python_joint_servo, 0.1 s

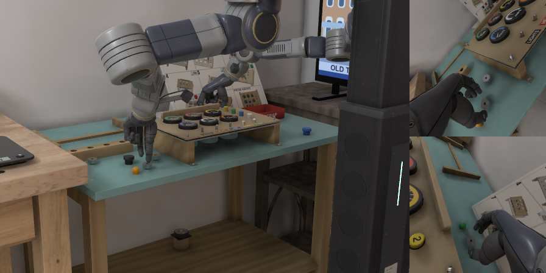R joints 30 70 -86 53 85 -46 -22, 658 -142 42, 0 0 -100, 77 64 0, 38, tips 15 20 124, 24 74 126, 6 73 125, -10 40 66, -22 39 60. L joints 88 81 -121 116 49 -32 28, 396 280 41, 0 0 -100, -94 34 0, 38, tips 15 -21 124, 24 -73 125, 6 -74 125, -10 -40 66, -22 -39 60. Torso joints 574. Base. Camera -844 1020 500, 77 -58 -27, -60 -80 1
right.servo_j([0.520, 1.222, -1.503, 0.931, 1.478, -0.799, -0.382])
right.gripper.move(0.038)
right.move_thumb(0.015, 0.020, 0.124)
right.move_index(0.024, 0.074, 0.126)
right.move_middle(0.006, 0.073, 0.125)
right.move_ring(-0.010, 0.040, 0.066)
right.move_little(-0.022, 0.039, 0.060)
left.servo_j([1.535, 1.413, -2.107, 2.026, 0.854, -0.567, 0.483])
left.gripper.move(0.038)
left.move_thumb(0.015, -0.021, 0.124)
left.move_index(0.024, -0.073, 0.125)
left.move_middle(0.006, -0.074, 0.125)
left.move_ring(-0.010, -0.040, 0.066)
left.move_little(-0.022, -0.039, 0.060)
torso.move(0.574)
base.move(0.000, 0.000, 0.000)

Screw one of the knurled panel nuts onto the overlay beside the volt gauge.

right.servo_j([0.522, 1.221, -1.501, 0.930, 1.480, -0.801, -0.386])
right.move_thumb(0.015, 0.021, 0.124)
right.move_index(0.024, 0.074, 0.125)
right.move_middle(0.006, 0.073, 0.126)
right.move_little(-0.021, 0.039, 0.060)
left.move_thumb(0.015, -0.020, 0.124)
left.move_index(0.024, -0.074, 0.125)
left.move_middle(0.006, -0.073, 0.125)
left.move_ring(-0.010, -0.040, 0.065)
left.move_little(-0.021, -0.039, 0.059)
